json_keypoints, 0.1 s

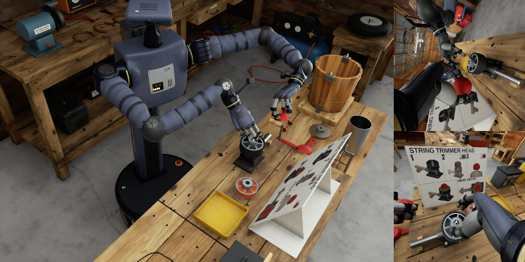R 534 193 1031, 14 48 -87, 96 -29 0, 54, tips 15 12 124, 24 81 125, 6 81 125, -10 40 66, -21 39 60. L 536 337 1051, 52 -25 -82, 13 97 -21, 44, tips 16 -16 124, 24 -75 125, 6 -75 125, -10 -43 56, -22 -42 51. Base. Camera 1269 -580 1971, -61 41 -67, 54 84 3
{"right": {"points": [517.2, 136.2, 1134.8, 499.0, 204.2, 1030.8, 569.8, 182.7, 1030.7], "thumb": [15.0, 12.3, 124.3], "index": [23.6, 81.3, 125.4], "middle": [6.3, 81.3, 125.1], "ring": [-9.9, 40.1, 66.4], "little": [-21.3, 39.1, 59.9]}, "left": {"points": [473.9, 367.0, 1149.2, 540.0, 368.2, 1044.1, 531.7, 306.2, 1057.7], "thumb": [15.6, -16.3, 124.3], "index": [24.2, -75.4, 125.4], "middle": [6.3, -75.3, 125.0], "ring": [-10.0, -43.2, 56.0], "little": [-22.1, -42.1, 50.7]}, "base": [0.0, 0.0, 0.000]}

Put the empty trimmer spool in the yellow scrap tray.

{"right": {"points": [516.6, 136.6, 1132.1, 498.2, 204.9, 1028.2, 569.3, 183.4, 1028.1], "thumb": [15.1, 12.4, 124.3], "index": [23.6, 81.5, 125.4], "middle": [6.5, 80.9, 125.3], "ring": [-10.0, 40.5, 65.8], "little": [-21.5, 39.1, 59.8]}, "left": {"points": [473.5, 367.6, 1148.9, 538.8, 361.8, 1045.4, 532.3, 313.9, 1055.8], "thumb": [17.8, -43.4, 118.2], "index": [22.4, -61.9, 123.1], "middle": [6.3, -62.2, 120.8], "ring": [-10.2, -43.0, 55.8], "little": [-21.7, -42.1, 50.6]}}
